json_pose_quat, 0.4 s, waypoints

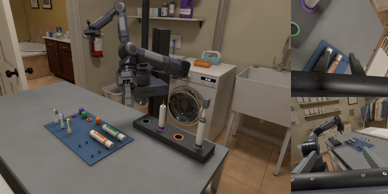R 315 -117 334, -5 100 -7, 100 5 -8, 110. L 296 689 163, 13 54 -83, 44 72 53, 45. Base. Camera 508 1372 502, -35 -85 -40, -93 36 3
{"right": {"position": [0.315, -0.117, 0.334], "rotation": [0.513, -0.526, -0.509, -0.448], "gripper": 0.110}, "left": {"position": [0.296, 0.689, 0.163], "rotation": [0.004, -0.235, -0.928, -0.288], "gripper": 0.045}, "base": [0.000, 0.000, 0.000]}

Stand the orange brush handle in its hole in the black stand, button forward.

{"right": {"position": [0.316, -0.117, 0.334], "rotation": [0.514, -0.525, -0.509, -0.449]}, "left": {"position": [0.391, 0.682, 0.098], "rotation": [0.207, -0.421, -0.853, -0.228]}}
